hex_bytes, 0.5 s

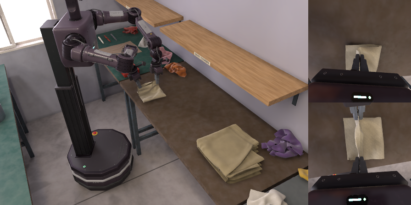R -175 1102 1689, 25 97 1, 40 -9 -91, 2. L -54 1103 1735, -3 99 -11, 40 -9 -91, 2. Base. Camera 1176, -4 59 80, 100 7 0

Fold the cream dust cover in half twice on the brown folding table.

7C170F8D96918147ABFFF8177228E3674819810FFF800800800
